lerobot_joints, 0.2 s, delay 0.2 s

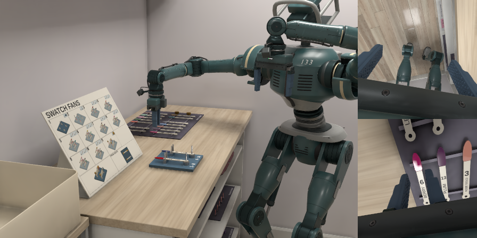R joints 53 79 -55 92 83 -88 73, 415 -495 859, 1 0 -100, -89 -46 -1, 27. L joints 124 29 -101 87 -61 98 -122, 459 122 1107, 0 0 -100, 0 -100 0, 110. Torso joints 337. Base. Camera 1706 894 1399, -69 -67 -26, -70 72 0
{"right_j1.pos": 52.8, "right_j2.pos": 79.3, "right_j3.pos": -54.8, "right_j4.pos": 92.1, "right_j5.pos": 83.3, "right_j6.pos": -88.3, "right_j7.pos": 73.5, "right_grip.pos": 25, "left_j1.pos": 123.8, "left_j2.pos": 29.1, "left_j3.pos": -100.5, "left_j4.pos": 87.4, "left_j5.pos": -61.0, "left_j6.pos": 97.7, "left_j7.pos": -122.5, "left_grip.pos": 100, "t1.pos": 336.6, "forward.pos": 0.0, "left.pos": 0.0, "turn_left.pos": 0.0}

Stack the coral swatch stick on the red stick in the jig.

{"right_j1.pos": 47.3, "right_j2.pos": 88.7, "right_j3.pos": -55.6, "right_j4.pos": 83.1, "right_j5.pos": 89.6, "right_j6.pos": -81.4, "right_j7.pos": 56.9, "right_grip.pos": 27, "left_j1.pos": 123.8, "left_j2.pos": 29.1, "left_j3.pos": -100.6, "left_j4.pos": 87.4, "left_j5.pos": -61.0, "left_j6.pos": 97.7, "left_j7.pos": -122.4, "left_grip.pos": 100, "t1.pos": 336.6, "forward.pos": 0.0, "left.pos": 0.2, "turn_left.pos": 0.0}
